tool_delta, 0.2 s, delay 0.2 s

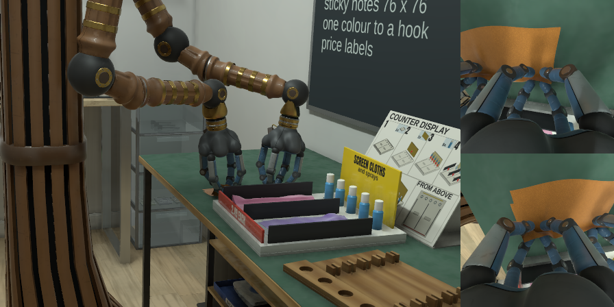R 6 520 1803, 16 99 6, 89 -12 -44, 23, tips 0 -21 179, 21 0 179, 0 21 179, -21 0 178. L 157 520 1856, -16 99 -6, 43 12 90, 22, tips 0 21 179, 21 0 179, 0 -21 179, -21 0 179. Base. Camera 548, 1 23 97, 100 -4 0

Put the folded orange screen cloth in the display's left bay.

R500499502500500500495t500503500i497500500m500497500r502500500 L500500502500500500495t500496500i497500500m500504500r504500500 B500500500
